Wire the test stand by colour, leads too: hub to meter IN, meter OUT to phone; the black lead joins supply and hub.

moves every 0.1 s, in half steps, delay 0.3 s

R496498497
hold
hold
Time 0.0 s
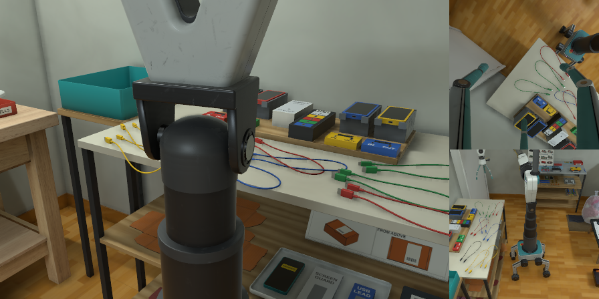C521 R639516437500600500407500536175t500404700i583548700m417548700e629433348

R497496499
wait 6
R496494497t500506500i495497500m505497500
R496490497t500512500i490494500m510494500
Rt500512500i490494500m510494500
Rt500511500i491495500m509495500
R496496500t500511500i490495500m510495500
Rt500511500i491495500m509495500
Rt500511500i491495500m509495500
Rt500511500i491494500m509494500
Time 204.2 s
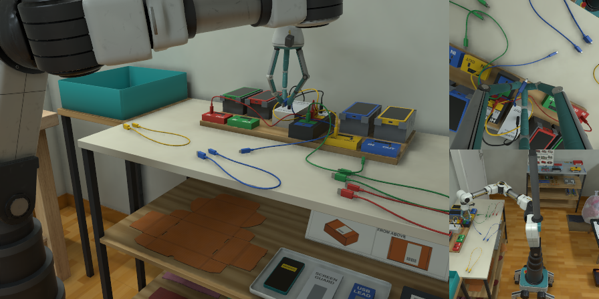C521 R541569519500600501418500557003t500488699i503504699m495504698e534499426

R497516499
Ri481483489m518486491
hold
hold
hold
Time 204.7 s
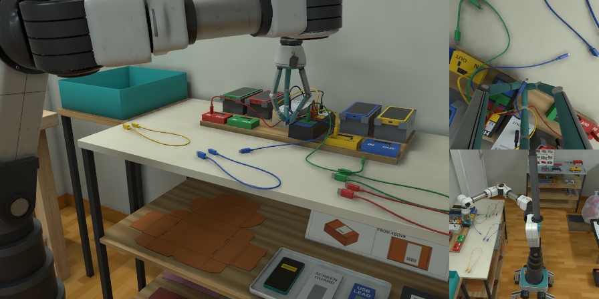C521 R543582519500600500415500553003t500488699i503504699m495504698e534504427

hold
R496508500502498499500
R496520500502494499500
R496528497500494500500
R497528499
R498524501
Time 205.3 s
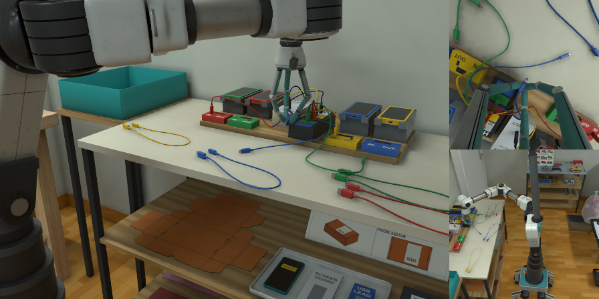C521 R542583519500600501415500552003t500488699i504504699m495504698e534505427

R500526504
R504524507
R505520509i481483489m518488491
hold
R501504506i478486489
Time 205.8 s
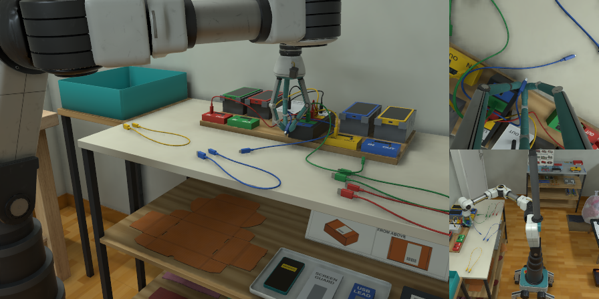C521 R543589519500600500414500551003t500488699i504504699m496504698e534508428

hold
hold
R503496505
R504496507
hold
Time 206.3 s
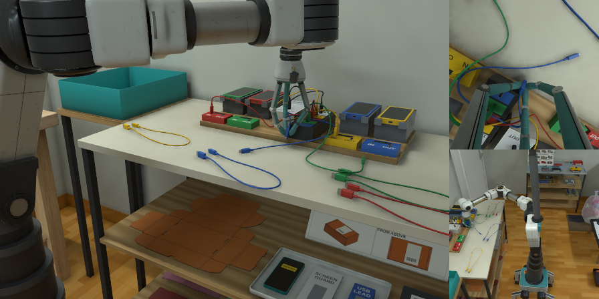C521 R543591520500600500414500551003t500488699i505504699m497504698e534509428

R501496506
hold
hold
R498496501t500527489i468480481m527482484e499494503
R497496499t500532485i462477475m532478479
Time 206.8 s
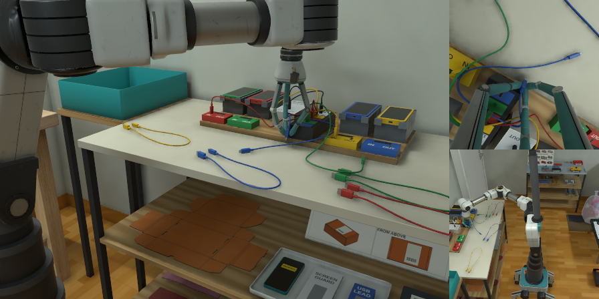C521 R543591520500600500414500551003t500488699i505504700m498504698e534509429

Ri461476475m533478479
R497492499t500532485
R494474492
R488452486
R487420484502500499500
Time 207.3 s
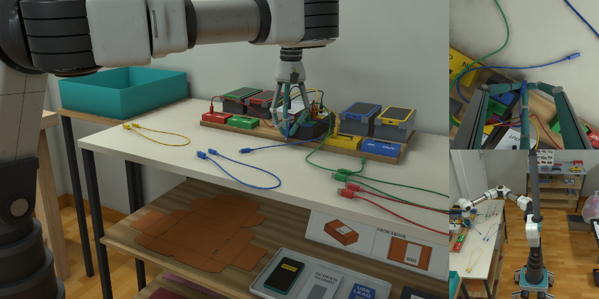C521 R543591520500600500414500551002t500489698i504504699m498505697e534508429

R492394489504500498500
R502370495509502495500e504450473
R515364499517502489500e507450465
R546404505529504482500e514470441
R570464509538506478500
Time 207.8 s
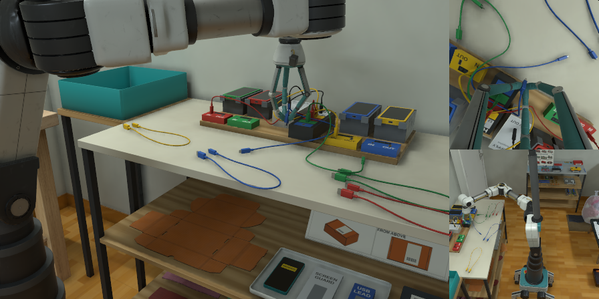C521 R542574518501600503414500551002t500489698i504505699m498505697e535501424

R565522507535506480500
R536548504524502485500
R510538502
R498518501505500497500
hold
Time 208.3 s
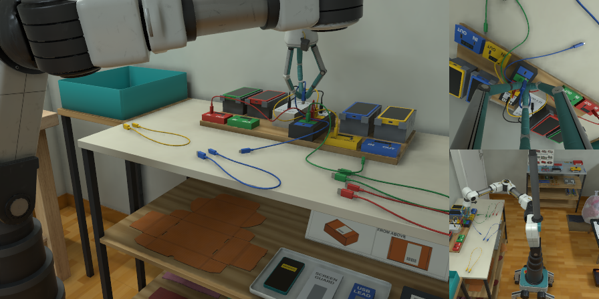C521 R554566520515596523416500554002t500489698i504505699m498505697e538499413

hold
hold
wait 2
R496516500509504495500
R493534499519506493500
R492544497523506492500
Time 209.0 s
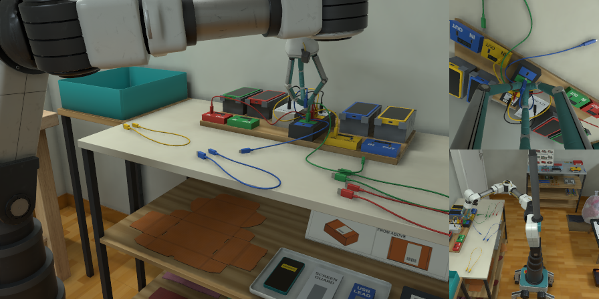C521 R555569521517595526416500554002t500489698i504505699m498505697e539502410

R492540497521504493500
R493532499515504494500
R494526501
R496514502
hold
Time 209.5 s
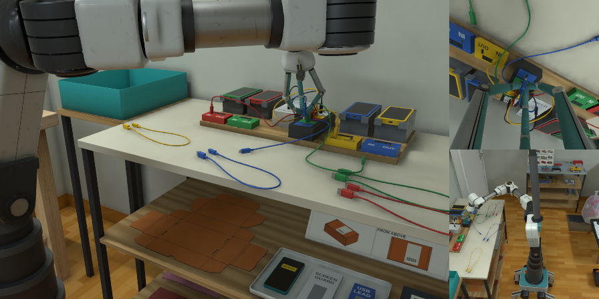C521 R554577521522590537418497557002t500489698i504505699m498505697e540507403

hold
hold
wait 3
R497496495506494499500
R498496492512490498500
R498498492511490499500
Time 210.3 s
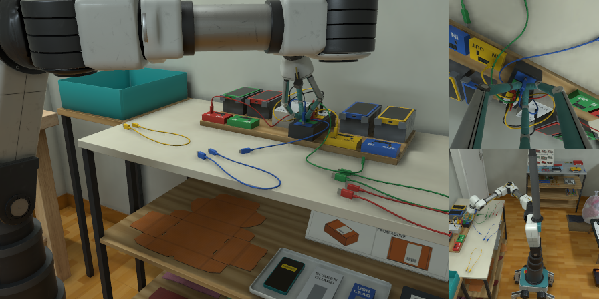C521 R554580522524589539418497558002t500489698i504505699m498505697e540510402

hold
R498502501
R498504501
R497506499
R497506499
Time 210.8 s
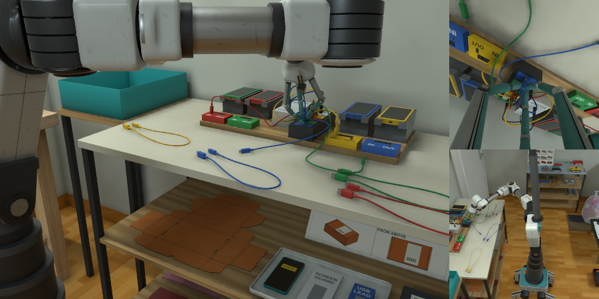C521 R554580522522587545415494553002t500489698i504505699m498505697e541511397

hold
R497502499
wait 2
R497504499500502500500
R497506499
R496510497500502500500
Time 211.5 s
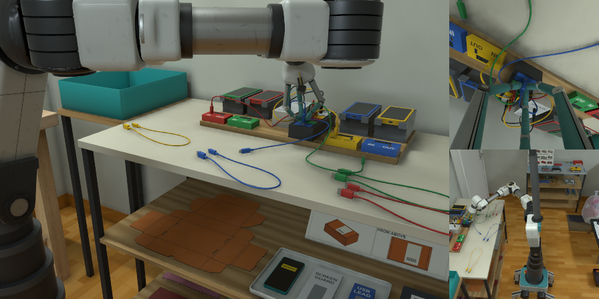C521 R554581522522587545415494553002t500489698i504505699m498505697e541512397

R496512497500502500500
R496512497500504500500
R497514499t500531486
hold
hold
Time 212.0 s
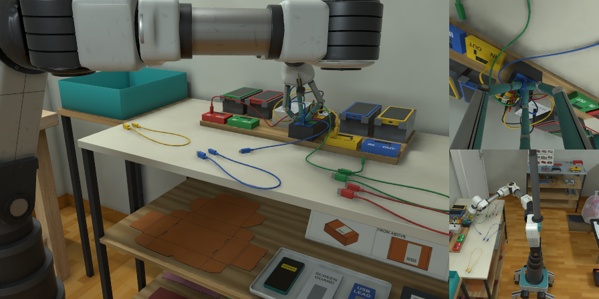C521 R554581521523586545416494554002t500490698i504505699m498505697e541512397

hold
R496506497
hold
hold
R497508499
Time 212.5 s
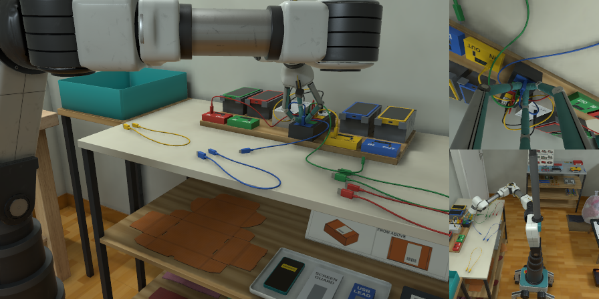C521 R554582522523586545417494555002t500490698i504505699m498505697e541513397

Re500496504
R497510499
R496508497
R496504497
R496498497
hold
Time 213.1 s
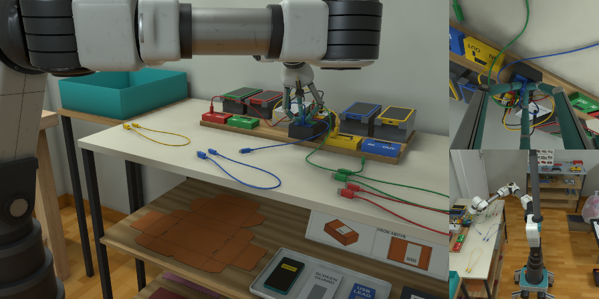C521 R554582522524586545417494555002t500490698i504505699m498505697e541512397

R496498497t500530487i463476476
R496496497t500522491i473482483m523483486
Rt500505498i494494495m503495497
Rt500494501i510503500m488503502
R496494497t500497502i507502501m491501502
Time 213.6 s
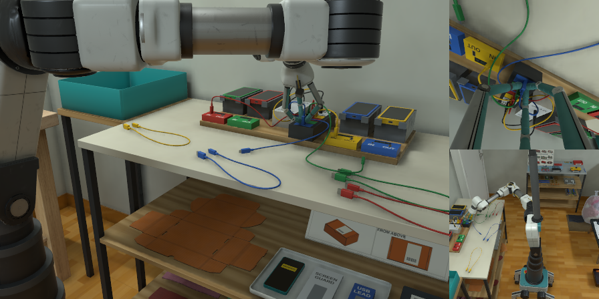C521 R554582522523586545417494555002t500490698i504505699m498505697e541512397

R496486497t500492501i512504501m485504502
R497474499t500493500i509504500m486505501
R497460499i506503500m488505501
R496448497t500499500i502501500
R494432492t500495500i504503500m492504500
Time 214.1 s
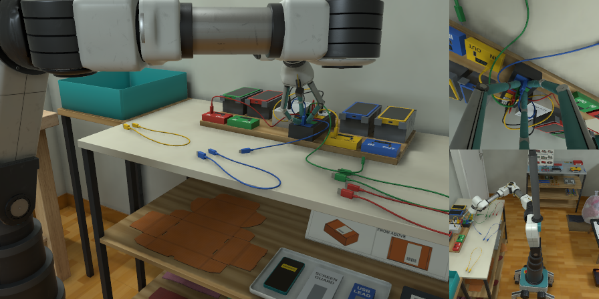C521 R554581521523586545417494555027t500480699i517509699m482510699e541511397

R490420489
R489420488
R491432487m502500500
R491456491i501500500m505498500
Rm505498500
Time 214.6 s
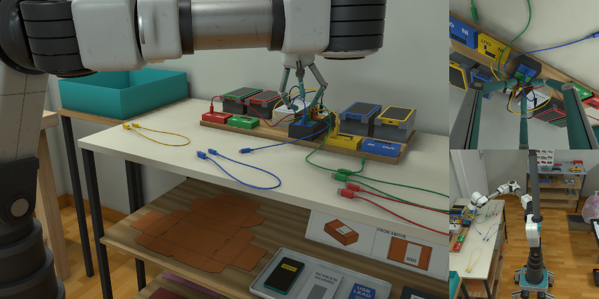C521 R553566520523586545417494555044t500474699i522513699m471515700e541507395

hold
R497496499
Rm501500500
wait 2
R509498491500518509500t500504500i496498500m505497500e500494496
R519500481502538521500
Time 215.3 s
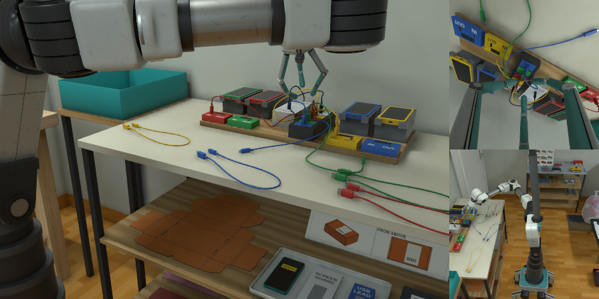C521 R552561519523586545417494555040t500474699i523513699m477513700e541505395

R533502472503558532500t500504500i496498500m505497500
R538504464504570538500t500504500i496498500m503498500
R543504462502578539500t500507498i490494497m510494497
R544504459502580539500t500501500i499499500m501500500
R544506459502582538500t500506498i492495497m508495497e500498496
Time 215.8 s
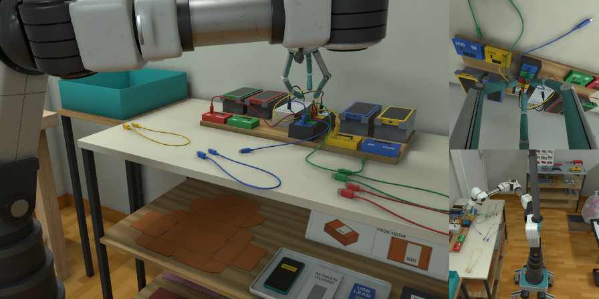C521 R557562514521589540439480577028t500479699i518511699m483510700e541504393

R545506461501582536500t500498502i504502502m496503502e499496498
R543506462500582534500t500498501m496502501e499496498
R541508463499584532500i505503502
R543512462498584530500
R543510462497586529500
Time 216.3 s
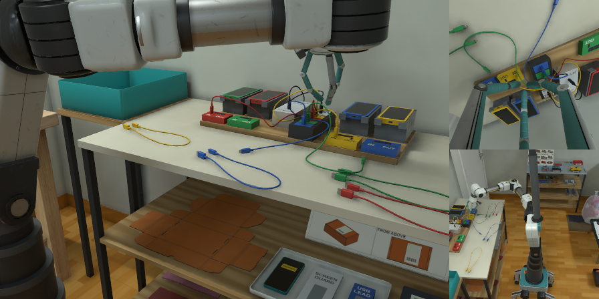C521 R566564505517594531496469595019t500483699i513508698m487508699e541504392

R541512463496586527500
R541514463495586525500e498498510
R540518464496586522500
R538522464495586521500
R537526467494588519500
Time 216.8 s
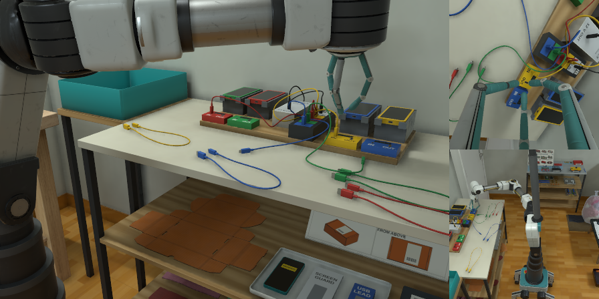C521 R576567496511597520560477576025t500481699i516509700m484509699e541505393

R535532468490588516500
R534534471490588515500
R532536470489588513500e498508535
R529538474489582510500e497508533
R524540476490576507500e497510529
